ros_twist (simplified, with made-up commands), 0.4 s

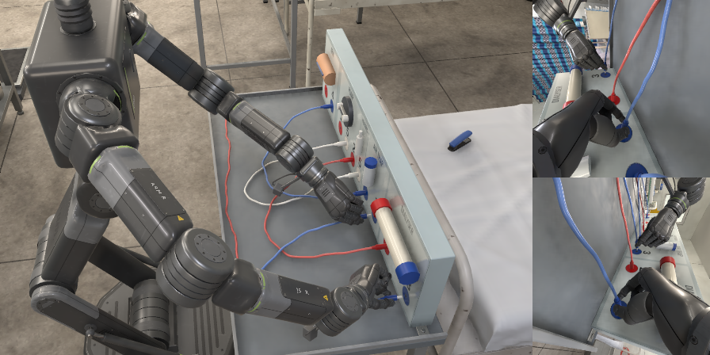R 563 -392 54, 78 -2 -63, 3 100 1, 2, tips 14 35 124, 16 58 126, 7 44 64, -10 43 57, -22 41 52. L 564 -154 55, 77 2 -64, -2 100 0, 1, tips 14 -35 124, 16 -58 126, 6 -44 65, -10 -42 58, -22 -41 52. Base. Camera 221 -1033 1064, 9 72 -69, 99 -14 -1

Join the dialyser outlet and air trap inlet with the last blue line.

right_twist: {linear: {x: 0.020, y: 0.002, z: 0.000}, angular: {x: 0.01, y: 0.02, z: 0.00}}
right_gripper: {position: 0.000}
right_thumb: {thumb_x: 0.000, thumb_y: 0.000, thumb_z: 0.000}
right_index: {index_x: 0.000, index_y: 0.000, index_z: 0.000}
right_middle: {middle_x: 0.000, middle_y: 0.000, middle_z: 0.000}
right_ring: {ring_x: 0.000, ring_y: 0.000, ring_z: 0.000}
right_little: {little_x: 0.000, little_y: 0.000, little_z: 0.000}
left_twist: {linear: {x: 0.019, y: 0.001, z: 0.001}, angular: {x: 0.01, y: 0.04, z: 0.00}}
left_gripper: {position: 0.000}
left_thumb: {thumb_x: 0.000, thumb_y: 0.000, thumb_z: 0.000}
left_index: {index_x: 0.000, index_y: 0.000, index_z: 0.000}
left_middle: {middle_x: 0.000, middle_y: 0.000, middle_z: 0.000}
left_ring: {ring_x: 0.000, ring_y: 0.000, ring_z: 0.000}
left_little: {little_x: 0.000, little_y: 0.000, little_z: 0.000}
cmd_vel: {linear: {x: 0.000, y: 0.000}, angular: {z: 0.000}}
